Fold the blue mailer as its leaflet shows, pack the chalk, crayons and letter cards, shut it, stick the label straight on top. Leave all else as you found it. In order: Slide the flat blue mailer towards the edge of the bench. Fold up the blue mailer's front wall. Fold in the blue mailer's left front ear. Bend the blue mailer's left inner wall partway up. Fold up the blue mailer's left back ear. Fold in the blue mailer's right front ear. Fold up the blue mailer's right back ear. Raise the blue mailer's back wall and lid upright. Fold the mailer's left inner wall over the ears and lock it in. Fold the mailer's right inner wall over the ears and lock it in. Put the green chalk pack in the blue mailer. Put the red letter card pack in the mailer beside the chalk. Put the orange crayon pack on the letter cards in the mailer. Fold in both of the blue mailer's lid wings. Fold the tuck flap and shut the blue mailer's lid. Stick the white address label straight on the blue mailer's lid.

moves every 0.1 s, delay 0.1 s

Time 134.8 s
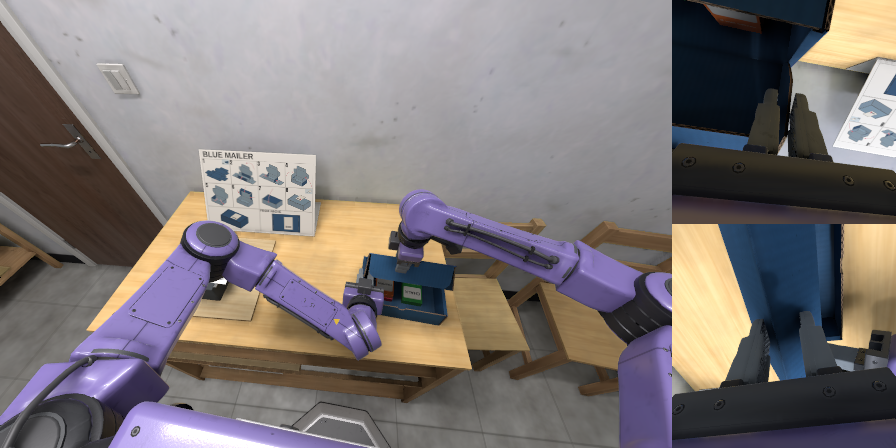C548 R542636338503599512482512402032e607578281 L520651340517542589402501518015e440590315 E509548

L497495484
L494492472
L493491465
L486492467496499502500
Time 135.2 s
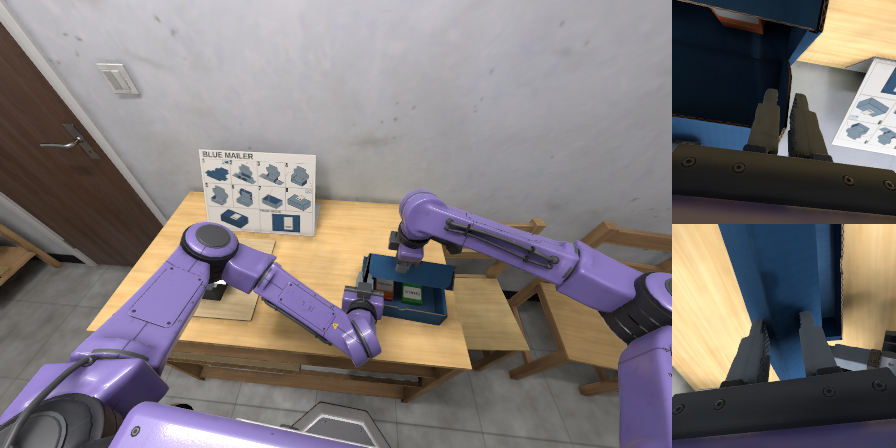C548 R542636338503599512482512402032e607578281 L519649335517542589402501518015e439591315 E509548

L469494475486497508500
R501504497503500499500 L453496484475495514511
R502512492511500498500 L447498490466493518500e456478500
R503520486519499496500 L450498491461490518500e461479498
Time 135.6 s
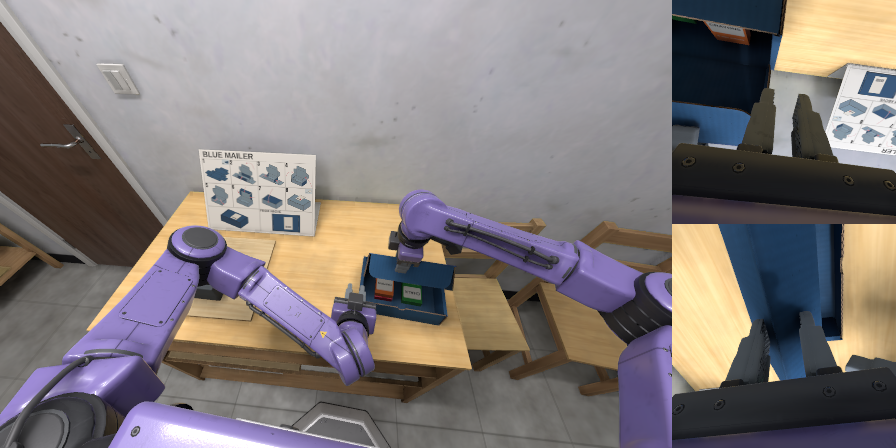C548 R542636338503599514482514403032e608578280 L507647325508560580401493515026e427589315 E509548

R502526482524499495500 L455498492459487515500e466482496
R501526482526499495500 L459498493458483511500e470483495
R498526483526500496500 L461499495458480506500e470486493
R497526485526500496500 L462499497459476502500e470490491
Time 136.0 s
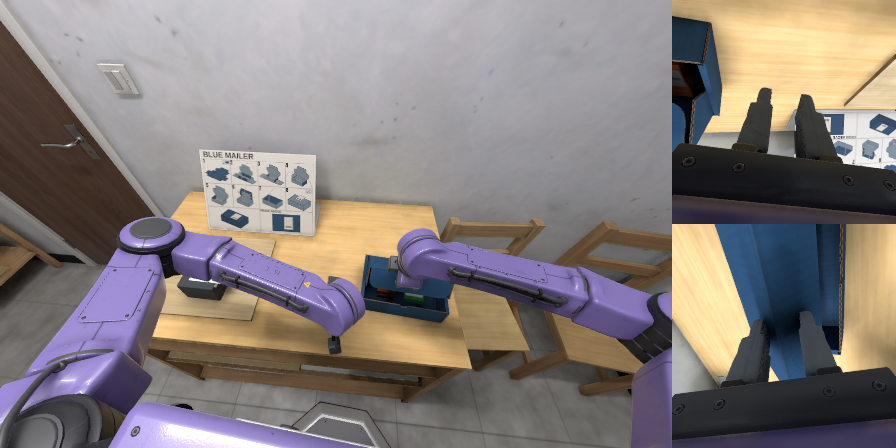C548 R542643333508592538484539409032e612583275 L492646322488588547402482507026e418584314 E509548

R497527487526500495500 L465499497460474498500
R497526489521500496500 L468499498462472494500
R497521491510499498500 L471499498464470491500
R498517492496499501500e499507498 L472499499466468489500e468505481
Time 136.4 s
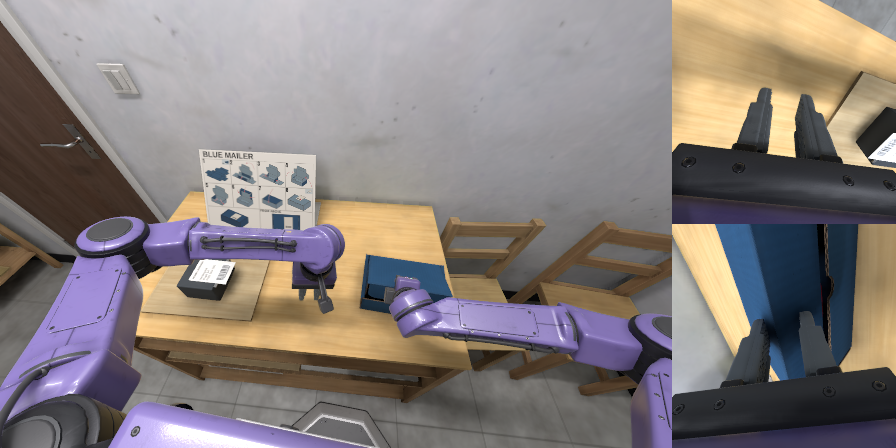C548 R542653328513575565487566426032e613591271 L479646321482598495403482487026e407581310 E509548

R499512493483500503500e501497501 L473499499468468488500e467508477
R499509492474500505516e500491503 L473500499470467486500e467510475
R499507491469500505500e498488507 L474500499472467485500e468509473
R498508491468500506500e496490509 L475500500473466484500e469508470
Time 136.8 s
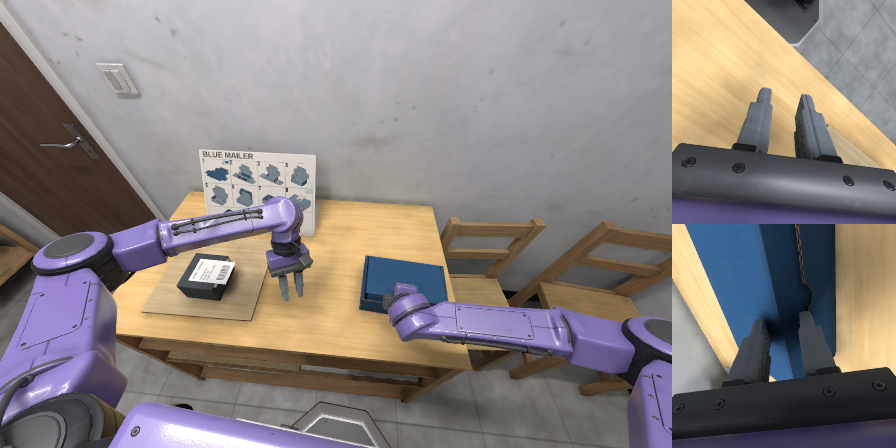C548 R541658325510584554485555418034e613592271 L470646320507588453412484456026e395583302 E509548

R498510493469500506500e493494510 L475500500474465483500e469507468
R499512495472500505500e491498511 L475500499475464483500e471505466
R499514498478500504500 L475500499476464483500e471503463
R499511499485500503500 L475500499478464483500e474502463
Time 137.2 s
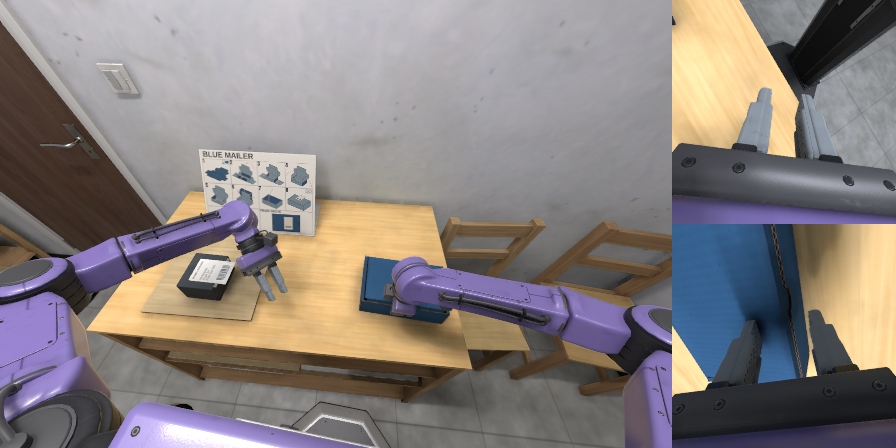C548 R541661322504598518483519403048e611589275 L461646320548564440434481427026e384586291 E509548

R500508500 L474500499478463483500
L474500499479462483500
L473500499479462484500
L473501500480461485500
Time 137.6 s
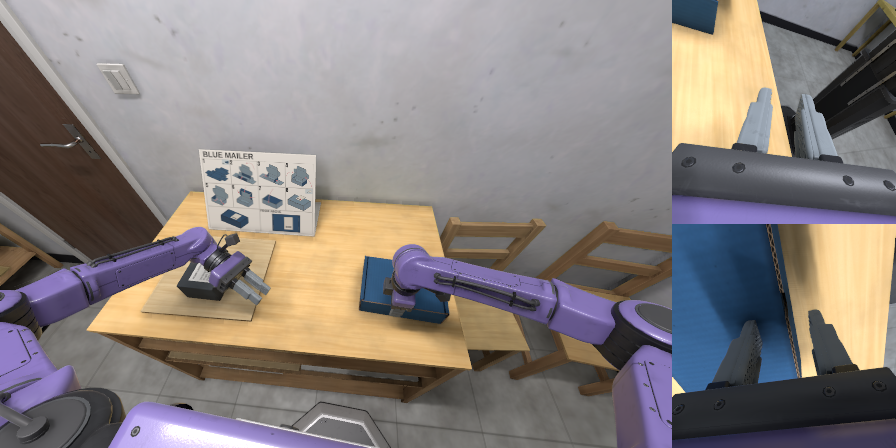C548 R540664323501600505483506402048e609590277 L450646320587531461472466410026e373585274 E509548

L473502500479461486500
L473502501479461486500
L473502502479461487500
L473504503479461487500
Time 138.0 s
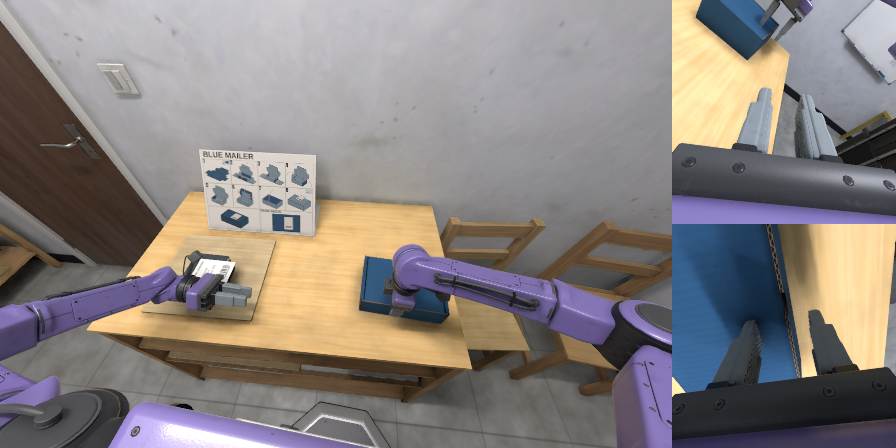C548 R540664323501600506483506402048e609590277 L441646320599511497503448415026e369581265 E509548

L474506504478461486500
L475508505478461485500
L476509507478462484500
L477510508479462483500
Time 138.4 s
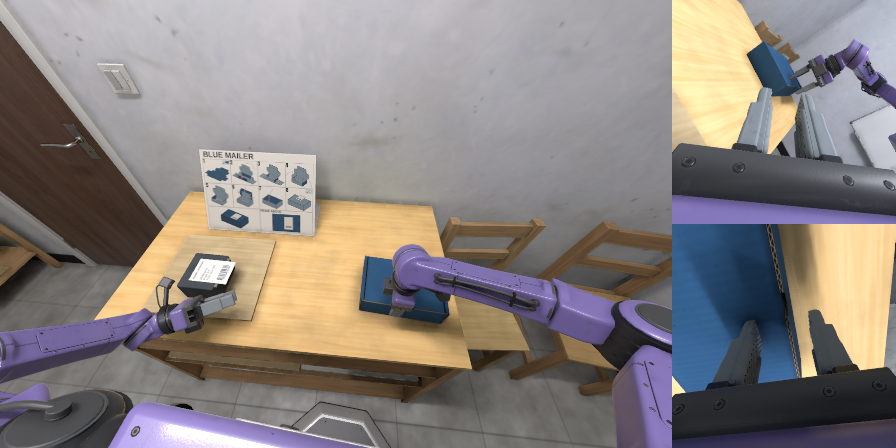C548 R540664323501600506483506402048e609590277 L431648321588500548530422445026e367575256 E509548

L480511509480462481500
L481513510481462480500
L482514511484463478500
L483515511487462476500
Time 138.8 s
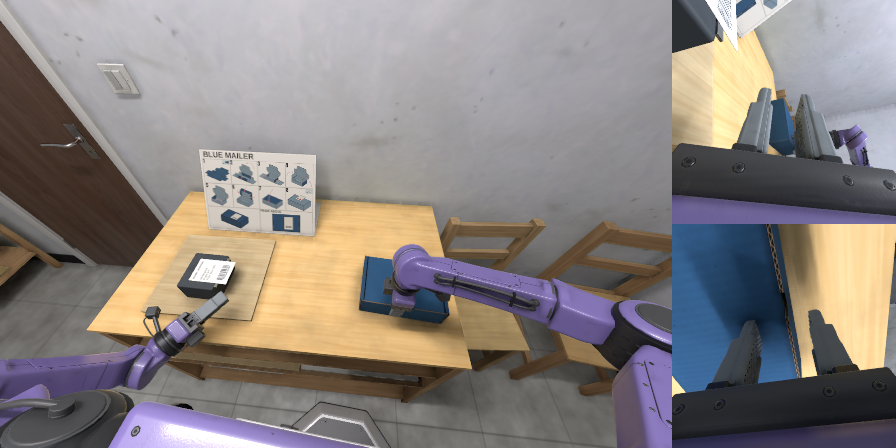C548 R540664323501600506483506402048e609590277 L424652323561499579529407477026e367576255 E509548

L483515512490462475500
L485514511492466478500
L491509507495478487500
hold
